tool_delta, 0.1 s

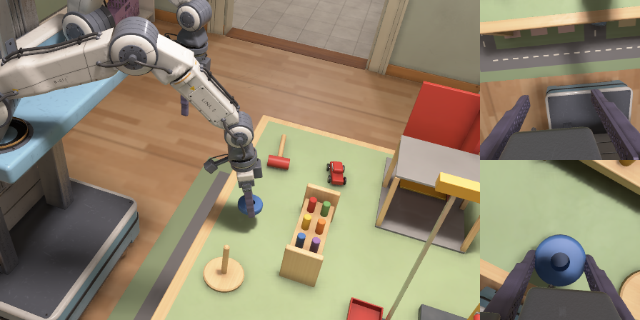R 105 895 871, 21 98 1, 6 0 -100, 60. L -64 721 1059, 0 100 0, -33 0 -95, 80. Camera 973, 6 65 76, 100 -9 0

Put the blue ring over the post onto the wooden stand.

R493542449498500509490 L500500500
